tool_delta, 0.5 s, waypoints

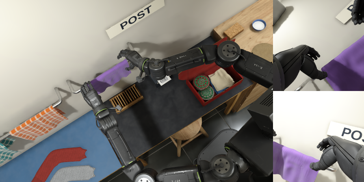R -263 1009 527, -69 72 12, -43 -53 73, 51, tips 12 8 104, 18 71 105, 3 71 105, -10 71 102, -23 73 92. L -418 1024 416, -43 53 73, 28 85 -45, 51, tips 12 -7 104, 18 -71 105, 3 -71 105, -11 -72 102, -23 -73 92. Base. Camera 1502, -18 92 35, 98 19 0

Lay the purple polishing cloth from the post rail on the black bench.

R491499514500500500498t500501500i500499500m500500500r500499500l500500500 L500501517500500501499t500499500i500501500m500500500r500501500l500501500 B500500500
